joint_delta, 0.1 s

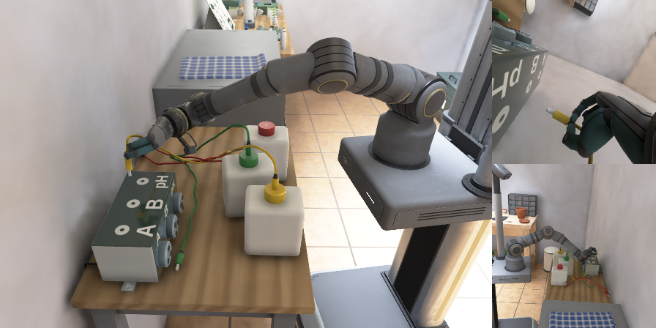R joints -19 63 -45 76 -36 -80 -1, 710 64 186, 94 19 -29, -6 91 41, 0, tips 14 30 91, 17 45 92, 6 38 52. Torso joints 528. Base. Camera 564 714 591, -13 -81 -57, -99 15 1

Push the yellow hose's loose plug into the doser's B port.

R503533488450480464443500t501506497i500495497m500500500 B500500500
